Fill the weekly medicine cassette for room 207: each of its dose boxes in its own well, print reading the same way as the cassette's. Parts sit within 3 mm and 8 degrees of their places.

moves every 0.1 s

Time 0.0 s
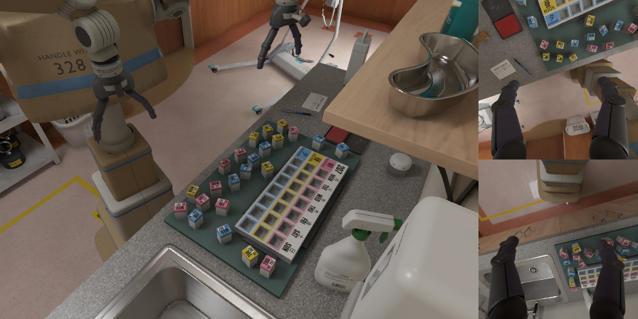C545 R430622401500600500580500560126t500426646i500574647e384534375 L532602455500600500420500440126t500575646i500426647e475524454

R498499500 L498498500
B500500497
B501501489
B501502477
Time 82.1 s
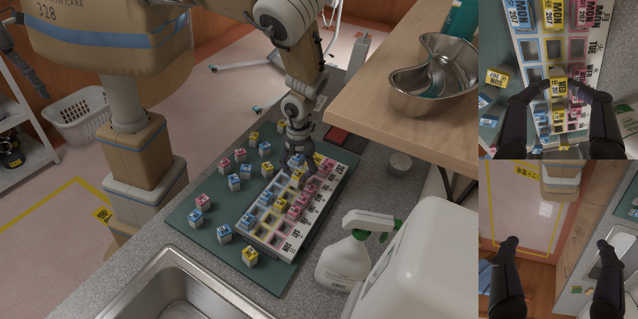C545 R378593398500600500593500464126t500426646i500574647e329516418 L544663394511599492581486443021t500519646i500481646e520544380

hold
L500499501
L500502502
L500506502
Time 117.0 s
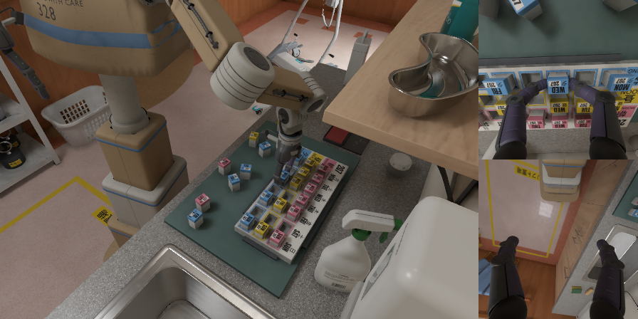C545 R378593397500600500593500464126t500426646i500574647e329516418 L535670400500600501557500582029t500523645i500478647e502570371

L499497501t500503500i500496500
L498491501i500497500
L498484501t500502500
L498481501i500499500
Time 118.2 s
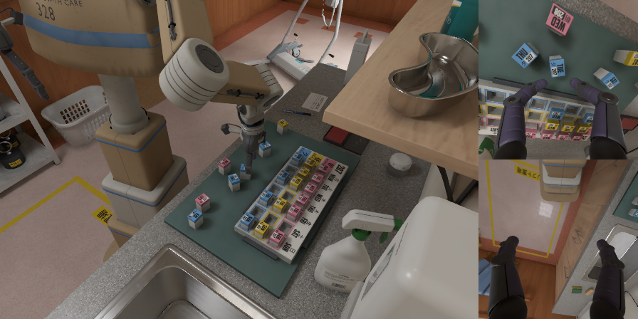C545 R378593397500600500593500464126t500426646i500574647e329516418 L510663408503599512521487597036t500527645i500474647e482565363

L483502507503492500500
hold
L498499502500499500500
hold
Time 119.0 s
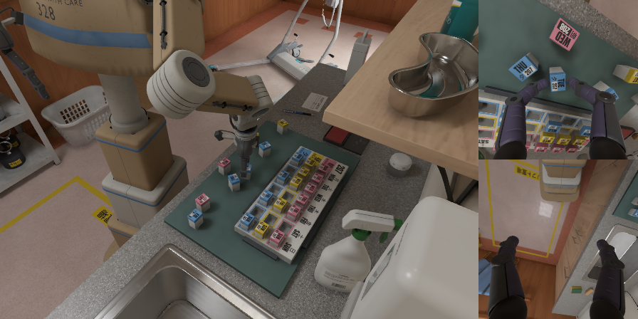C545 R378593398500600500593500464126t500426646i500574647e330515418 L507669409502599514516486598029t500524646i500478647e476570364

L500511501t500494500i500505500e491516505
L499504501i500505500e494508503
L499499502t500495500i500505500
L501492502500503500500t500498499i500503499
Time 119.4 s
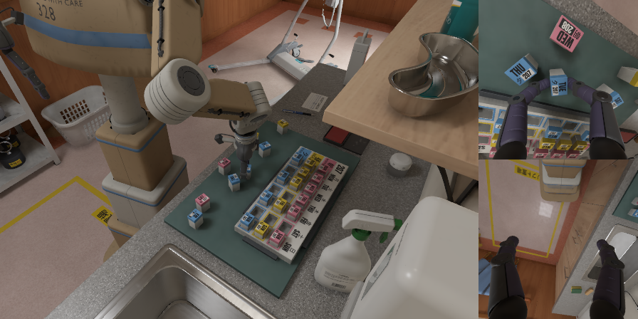C545 R378593398500600500593500464126t500426646i500574647e330516418 L507671409502599514516486598023t500520647i500480647e474574365

L505484502500509500500t500495498i500508497
L512470502500522500500t500492497i500514495
L520461502500535500500t500491497i500513495
L526467503500546500500t500491497i500514495
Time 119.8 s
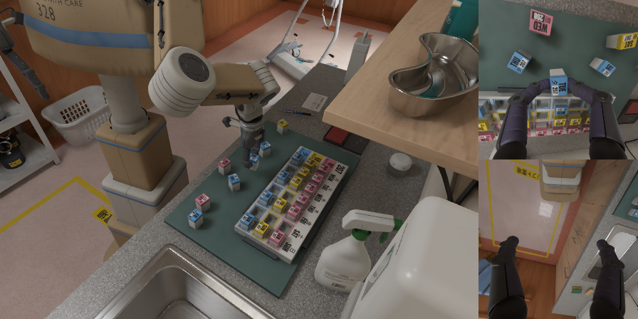C545 R378593397500600500593500464126t500426646i500574647e330516418 L513658409507599512550486585021t500519646i500481646e477569363

L531480504500553501500
L533490504500557501500t500491497e534496506
L534496504499558500500e538499509
L533498504499557500500e540500513
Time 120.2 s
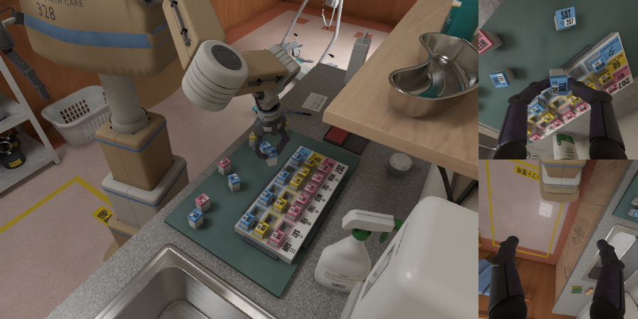C545 R378593397500600500593500464126t500426646i500574647e330516418 L528655410513599503596486522021t500519646i500481646e490567365

L533498505500557500500e544492515
L530498505500554499500e544487518
L527500504499549499500e539489519
L519507503499535500500e524500514
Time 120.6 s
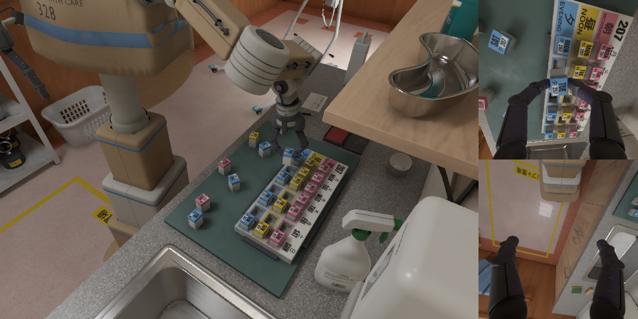C545 R378593398500600500593500464126t500426646i500574647e329516418 L540656410512599493587486454021t500519646i500482646e508563373

L511515502500520500500e512507510
L504517501500509500500e503511505
L500512501500503499500e499508502
L499506502
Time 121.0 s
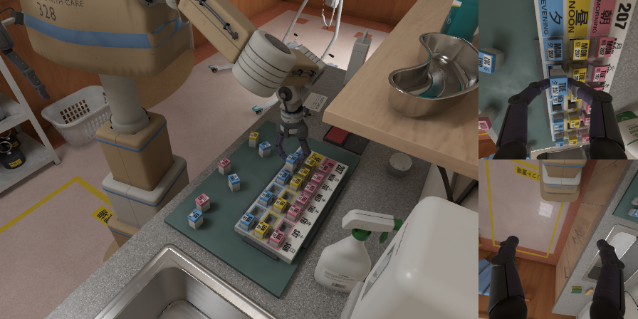C545 R378593397500600500593500464126t500426646i500574647e329516418 L542662410511599492581486443021t500519646i500481646e512566376

L499501501
hold
hold
L499503502
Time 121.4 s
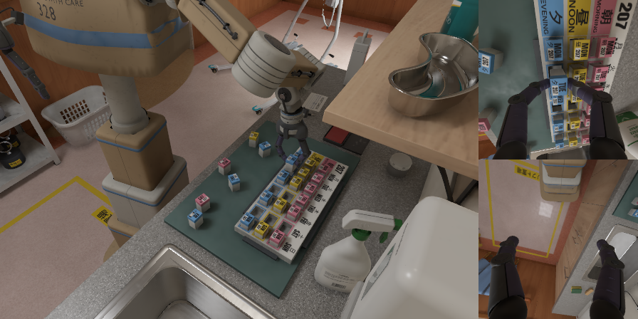C545 R378593398500600500593500464126t500426646i500574647e329516418 L542663410512599492581486443021t500519646i500481646e512567376

L498507502
L498508502
L499508502
L500510501
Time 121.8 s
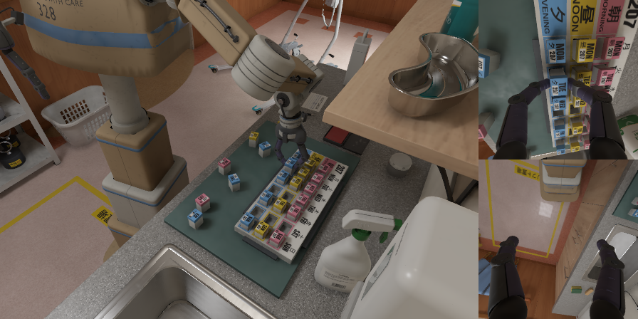C545 R378593398500600500593500464126t500426646i500574647e329516418 L542667410512599492581486443021t500519646i500481646e512569377

L499512501
L499508501
hold
L499499501
hold
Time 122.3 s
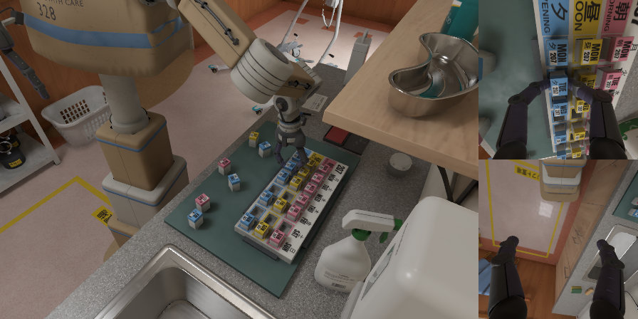C545 R378593398500600500593500464126t500426646i500574647e329516418 L542670410512599492581486443021t500519646i500482646e511571377

Lt500493498i500510497
Lt500498499i500503499
L498498502t500501500i500499500
Lt500503500i500497500
L498497502t500505500i500495500
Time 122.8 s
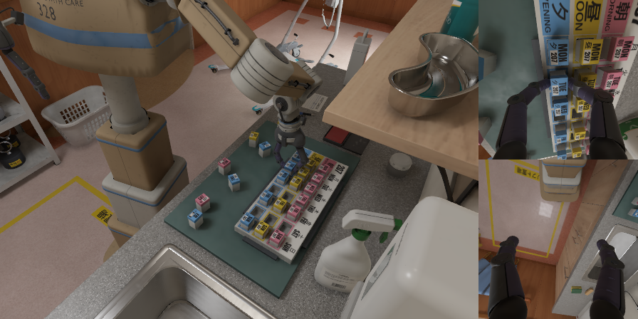C545 R378593397500600500593500464126t500426646i500574647e329516418 L541670411512599492581486443025t500522646i500480646e511571377

L499491502t500505500i500495500
L499485502t500503500
L500481502
L500482503500501500500
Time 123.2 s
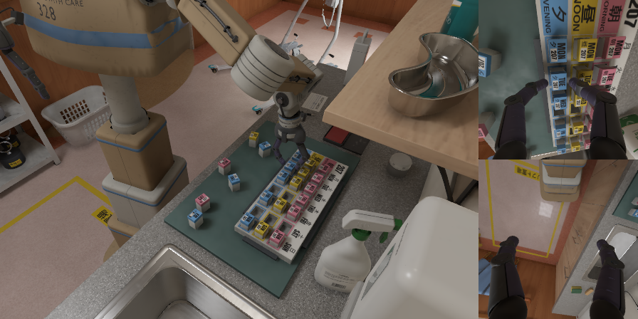C545 R378593397500600500593500464126t500426646i500574647e329516418 L541665411512599492581486443034t500526646i500475646e511568376

L500488508500507500500
L500495516500515500500
L500498529500527501500e531499528
L502498538499536500500e549482544
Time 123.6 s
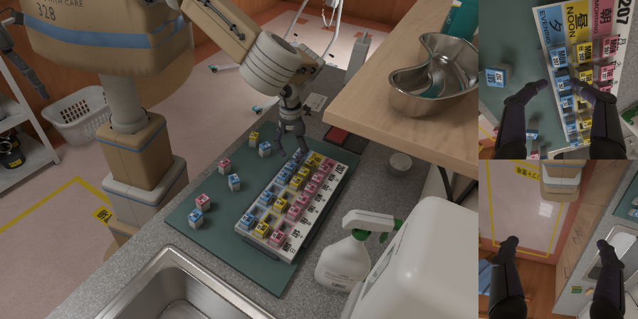C545 R378593397500600500593500464126t500426646i500574647e329516418 L541663417510599491567486427034t500526646i500475646e518567381

L502498535499534500500e552464551
L499498528500527500500e539465546
L497499523500522501500e524478537
L498498521501522501500e517487532
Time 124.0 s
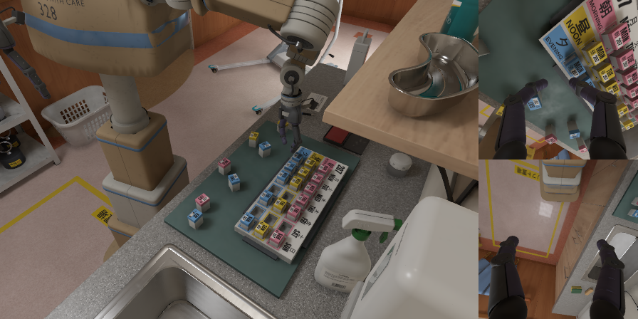C545 R378593398500600500593500464126t500426646i500574647e329516418 L542663429505599486532485407034t500526646i500475646e535555401

L501498526501527500500
L501499536500536500500e514492543
Re503500500 L502498547500545500500e512500545
L501498551500549500500e507507539
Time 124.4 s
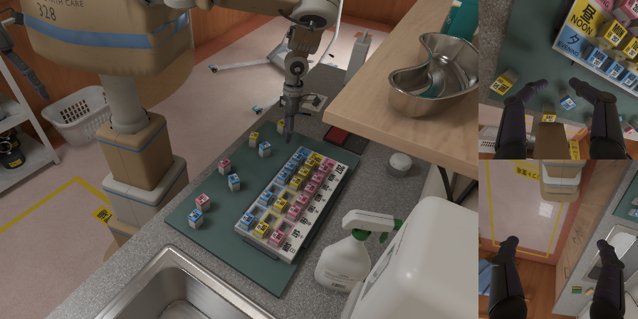C545 R378593398500600500593500464126t500426646i500574647e329516418 L543662442498599486485486402034t500526646i500475646e541552418

L498499548500549501500e504508533
L499499546500547500500
L500499538500539500500
L500499528500529500500
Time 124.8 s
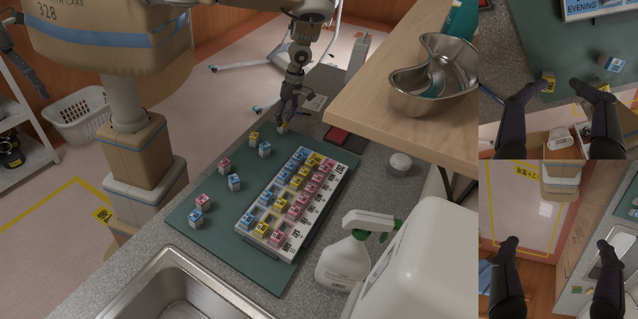C545 R378593398500600500593500464126t500426646i500574647e329516418 L542663461490599490428486432034t500526646i500475646e543555431

L500500516500517500500
L500501508
L500501503500502499500
hold
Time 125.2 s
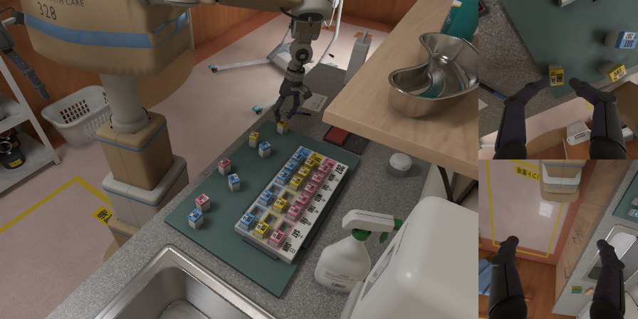C545 R378593398500600500593500464126t500426646i500574647e329516418 L542663465488599492419486444034t500526646i500475646e542556434

hold
hold
L500509501500500500500t500495500i500505500
L500519501500501500500
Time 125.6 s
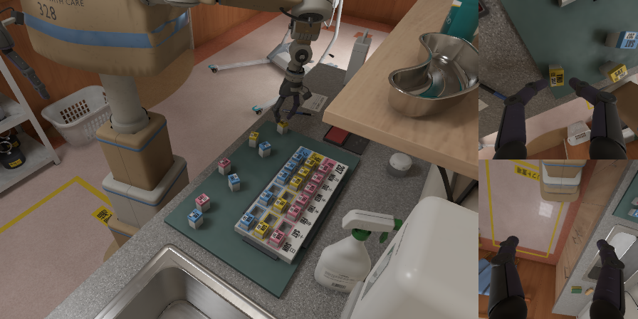C545 R378593398500600500593500464126t500426646i500574647e329516418 L542665465489599492419486444032t500525646i500476646e542557434

L500519501t500495500i500505500
L499511501t500495500i500505500
L499505501t500494500i500505500
L499500500t500497499i500503499
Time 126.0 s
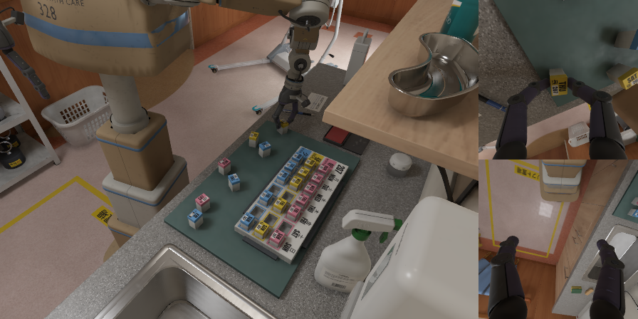C545 R378593398500600500593500464126t500426646i500574647e329516418 L543671465489599492418486444023t500520647i500480647e542560437

L499492498500498500500t500495497i500508497
L499484492500494500500t500492496i500513495
L498470479500484500500
L497461464500474500500t500492497i500513495
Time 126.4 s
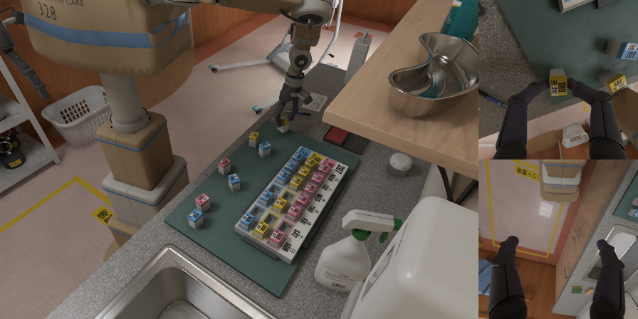C545 R378593398500600500593500464126t500426646i500574647e329516418 L542665460490599491425486436021t500519645i500481646e542556431

L495467452500466500500
L495478443500461500500
L495490441499459500500
L495496442499458500500
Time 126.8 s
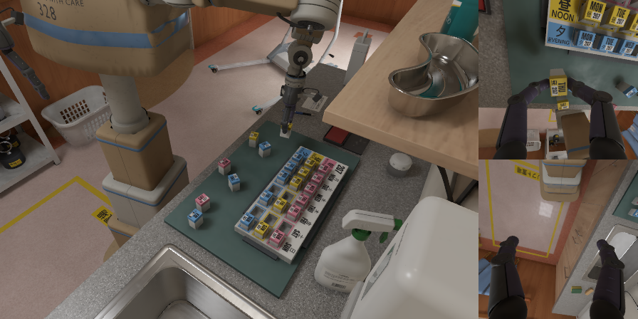C545 R378593397500600500593500464126t500426646i500574647e329516418 L541655438496599488467487406021t500519645i500481646e538551407

L495499443499459500500
L495499441499458500500
L494499441499458500500
L494499442500459500500
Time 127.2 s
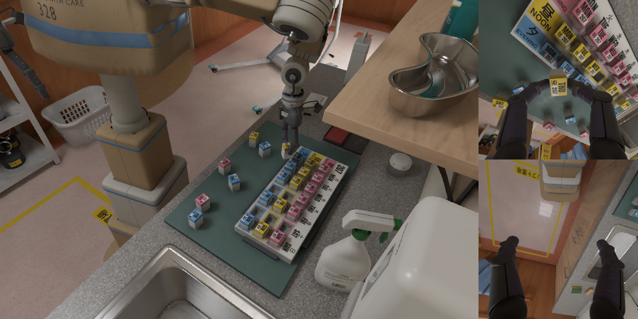C545 R378593397500600500593500464126t500426646i500574647e329516418 L539655413504599486525486404021t500519645i500481646e527546387

L495499443500459500500
L496498445500460500500
L496498454500466500500
L497499464500473500500
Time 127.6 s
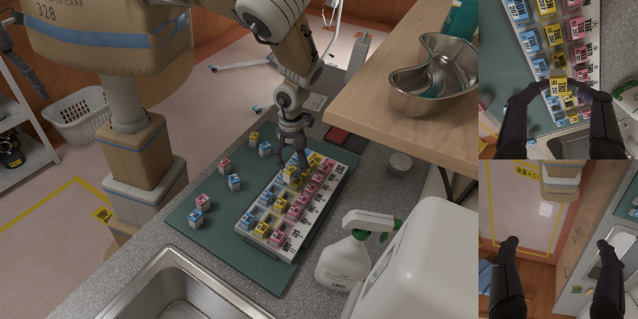C545 R378593397500600500593500464126t500426646i500574647e329516418 L537655390510599491571486431021t500519645i500481646e512539374

L498507481500484500500
L499515493500493500500
L500517500
L500513501499499499500
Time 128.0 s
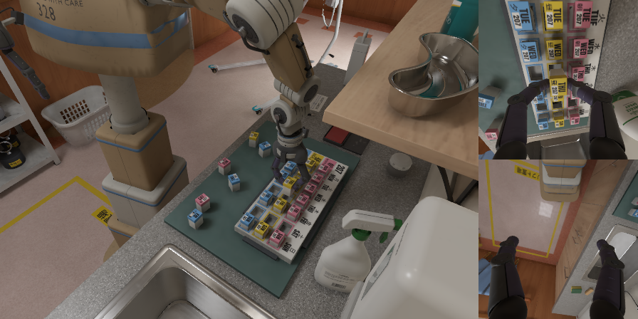C545 R378593398500600500593500464126t500426646i500574647e329516418 L537661384511599492581487443021t500519645i500481646e510542372

L500506501
L499501502500500500500
hold
hold
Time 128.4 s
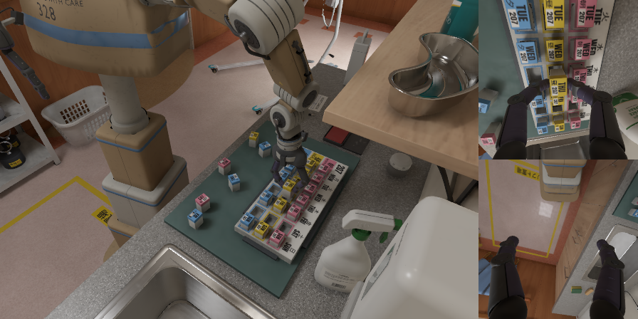C545 R378593397500600500593500464126t500426646i500574647e329516418 L537663384512599492581486443021t500519645i500481646e511544372

L499502502500499500500
L499506502
L499508501
L500508501
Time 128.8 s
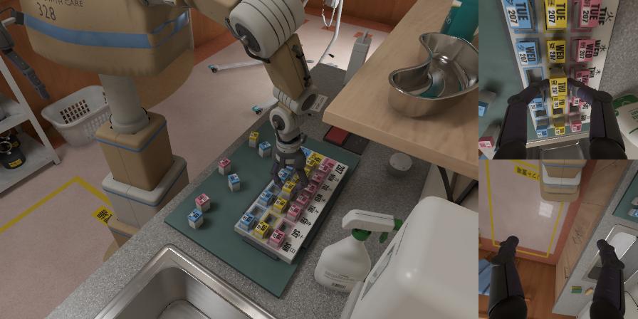C545 R378593398500600500593500464126t500426646i500574647e329516418 L537665385511599492581486444021t500519645i500481646e511546373

L500510501e498513499
L500511502e493519496
L499508502e491517495
Le495507497
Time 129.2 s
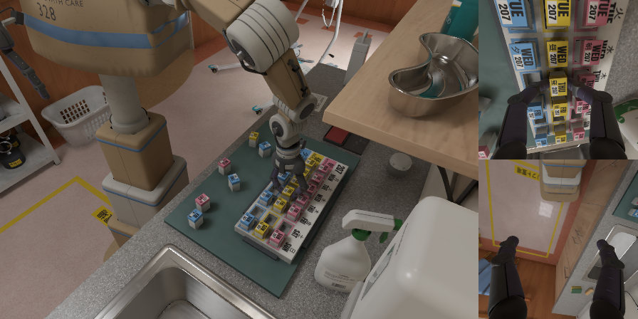C545 R378593397500600500593500464126t500426646i500574647e329515418 L537670385511599492581486444021t500519645i500481646e509552371

hold
hold
Lt500494498i500510497
L499498502t500498499i500503499e495503497
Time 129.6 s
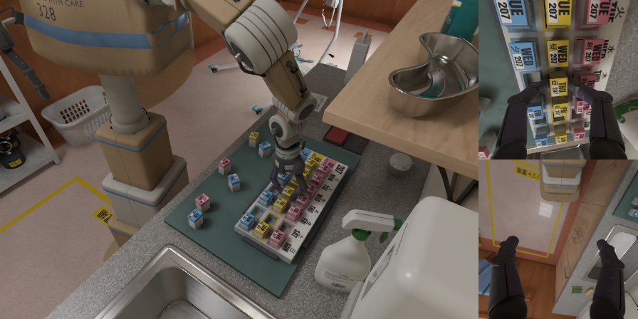C545 R378593398500600500593500464126t500426646i500574647e329516418 L537670385511599492581486444021t500519645i500481646e509552371

Lt500501500i500499500e492504495
L498496502t500503500i500497500
L498491502t500504500i500496500e494497496
L499485502
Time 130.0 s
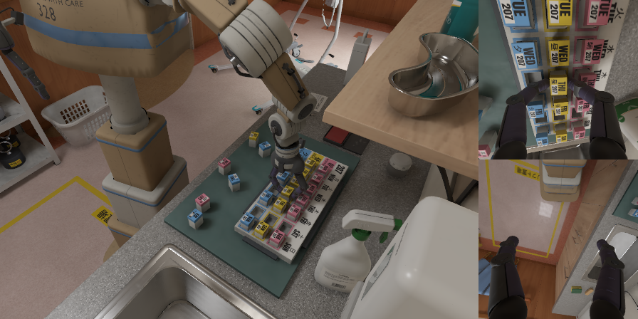C545 R378593397500600500593500464126t500426646i500574647e329516418 L536669385511599492581486444027t500522646i500479646e507552370

L500482501t500502500
L499482501t500501500i500498500
L495488501t500501500
L488494500500501501500
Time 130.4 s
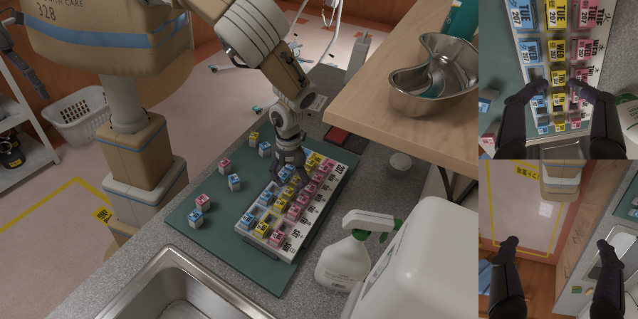C545 R378593398500600500593500464126t500426646i500574647e329516418 L536663385512599492581486444032t500525646i500476646e505548369

L473498499501502501500
L458499496502504502500
L445498494502505503500e451504480
L438498494502506503500e429514479
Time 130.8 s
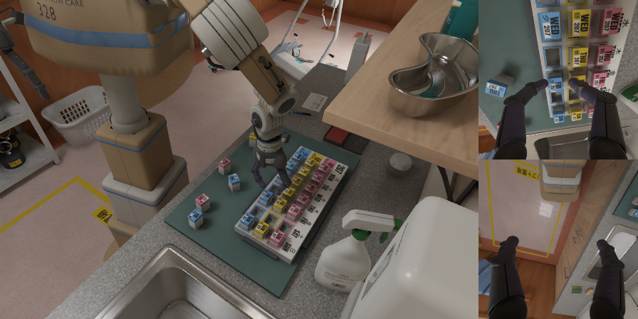C545 R378593397500600500593500464126t500426646i500574647e329516418 L520663383508599494579489439033t500525646i500476646e493547363

L435498495503506503500e415519485
L435499495503506504500e411521496
L436499494503506504500e411519508
L439499495503506504500e415518519
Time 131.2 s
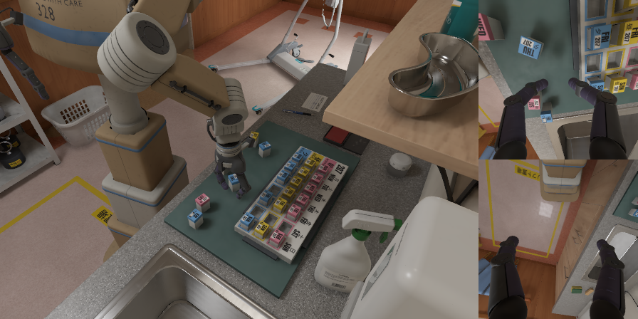C545 R378593397500600500593500464126t500426646i500574647e330515418 L494662380504600497574495433033t500525646i500476646e457555361

L447500496502505503500e431512523
L460502497501504502500e455504519
L477503498501502502500e479501510
L490503499e492501504
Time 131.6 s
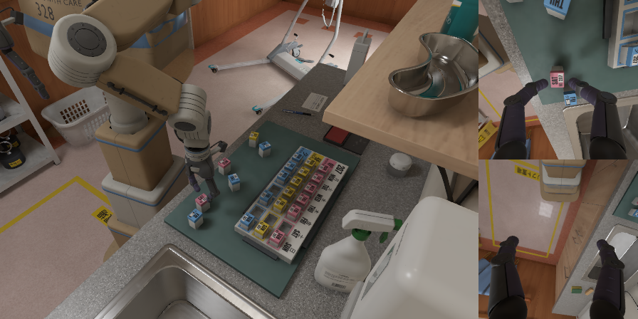C545 R378593398500600500593500464126t500426646i500574647e330515418 L477663379501600500570500429033t500525646i500476646e436558369

L498502501e499502501
hold
hold
hold
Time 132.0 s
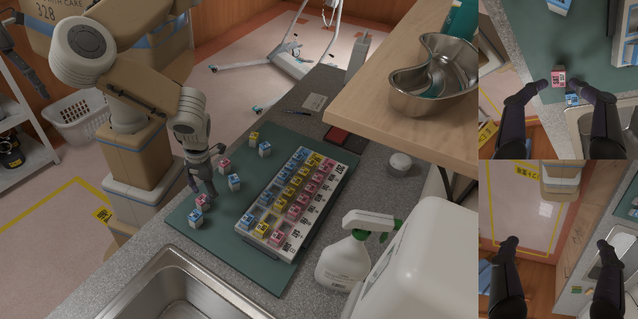C545 R378593397500600500593500464126t500426646i500574647e330515418 L476664379500600500570500429033t500525646i500476646e436559369

L499508501500501500500t500496500i500504500
L500517501
L500516501t500496500
L500509501t500496500i500504500
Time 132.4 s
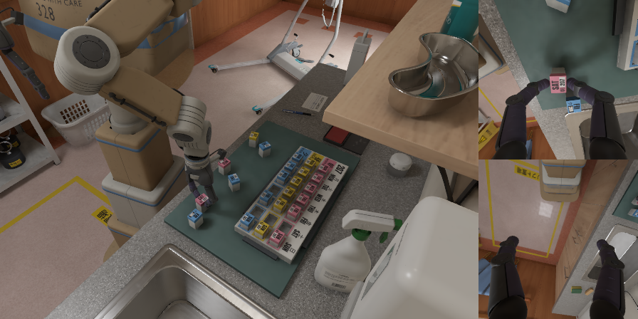C545 R378593397500600500593500464126t500426646i500574647e330515418 L476670378500600501570501428025t500521646i500479646e437563369

L500504502499501499500t500496500i500504500
L500500502t500499500i500499500
L501492501500503500500t500498500i500504499
L505483499500508500500t500495498i500509497
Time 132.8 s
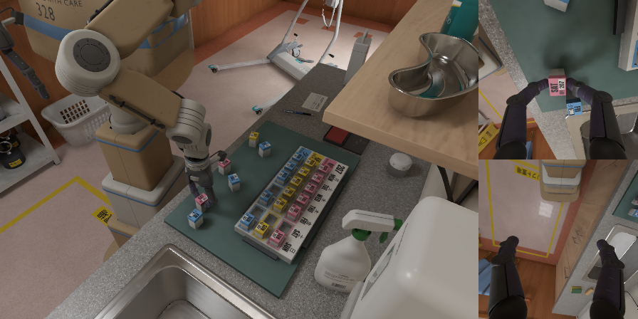C545 R378593398500600500593500464126t500426646i500574647e330515418 L477670378500600500568500427024t500520646i500479646e436564370

L514470496500521500500t500492497i500514495
L522461493500534500500i500512496
L529466491500546501500t500492497i500513496e527479485
L532479491500552501500
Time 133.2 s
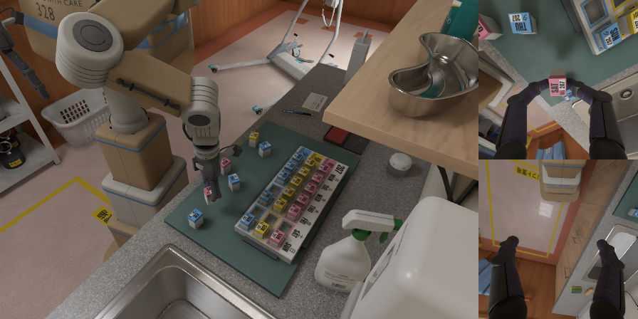C545 R378593398500600500593500464126t500426646i500574647e330515418 L485657375500600500531500405021t500519645i500481646e442556365

L534489490500556500500
L532495492500556500500
L530498493500556500500
L528499495499555500500
